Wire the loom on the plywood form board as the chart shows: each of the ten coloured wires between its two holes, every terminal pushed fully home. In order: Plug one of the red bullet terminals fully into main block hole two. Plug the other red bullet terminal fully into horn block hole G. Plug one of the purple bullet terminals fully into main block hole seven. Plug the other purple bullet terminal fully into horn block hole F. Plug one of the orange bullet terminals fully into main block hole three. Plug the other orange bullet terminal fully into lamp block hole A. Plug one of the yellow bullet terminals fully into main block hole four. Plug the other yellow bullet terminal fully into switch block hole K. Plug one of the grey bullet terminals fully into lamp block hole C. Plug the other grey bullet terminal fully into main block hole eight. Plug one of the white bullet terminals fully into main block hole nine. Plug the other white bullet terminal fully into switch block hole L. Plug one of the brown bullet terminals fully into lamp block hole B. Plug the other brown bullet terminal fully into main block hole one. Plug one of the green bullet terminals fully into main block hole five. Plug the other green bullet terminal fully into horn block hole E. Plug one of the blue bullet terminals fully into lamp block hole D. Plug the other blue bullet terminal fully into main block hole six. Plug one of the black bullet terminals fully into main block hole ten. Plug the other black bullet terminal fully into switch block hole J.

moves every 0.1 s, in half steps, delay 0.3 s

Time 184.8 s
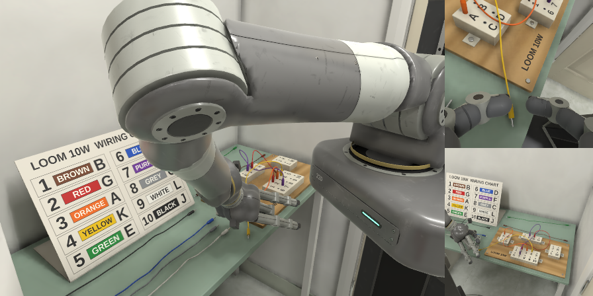C522 R519621434533572562594481472016t500479658i530623658m500518660r470624657e489506317

R500490500500516500500t500502499i500499500m500497499r500498502e502510494
R500480500500532502500t500501500i500501498m500499500r500501500e502520492
R498476502500538502500t500502499i500501499m500497499r500499502e498526496
R500476502500538500500t500503499i500499500m500496498r500493506e489516511
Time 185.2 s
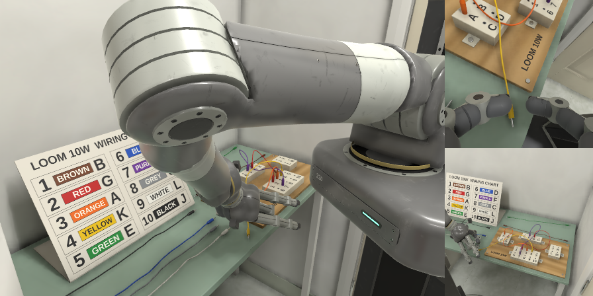C522 R519621434536572560593481467015t500480658i530623659m500518660r470624657e490508317

R500478500500538500500t500500501i500503497m500500501r500500499
R500478502500538500500t500500501i500505496
R500478502500538500500i500508493r500505496
R500476502500540500500m500501500r500505496
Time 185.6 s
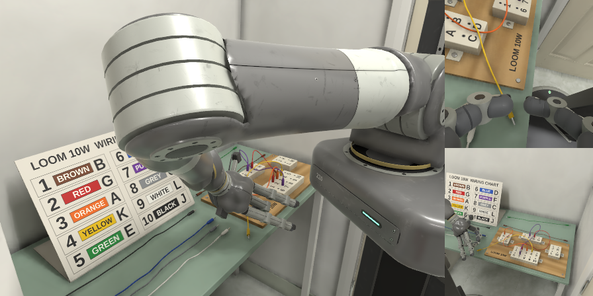C522 R520615433550572548580482442010t500482657i530617664m500515659r470618663e488511318

R500476502500538500500r500505496
R500478502500538500500i500504496r500504496
R500478502500538500500i500504496
R500476502500538500500i500504496
